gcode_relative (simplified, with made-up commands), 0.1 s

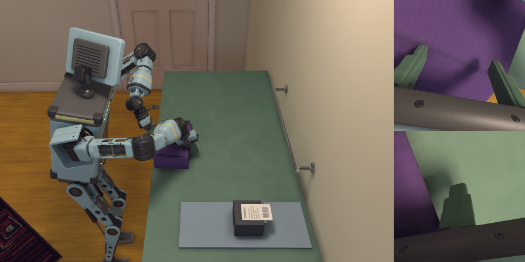R 575 -42 49, 48 7 -87, 87 -8 48, 0. L 360 -4 120, 49 -24 -84, 10 -94 33, 80. Base. Camera 570 -1557 1435, 0 77 -64, 100 -1 -1

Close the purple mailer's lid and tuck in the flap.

T1 G91 G1 X-0.8 Y-0.3 Z-0.4 A-0.1 B-0.2 C0.1 S0.0
T2 G91 G1 X-15.1 Y-1.0 Z-7.7 A2.9 B1.5 C2.3 S80.4
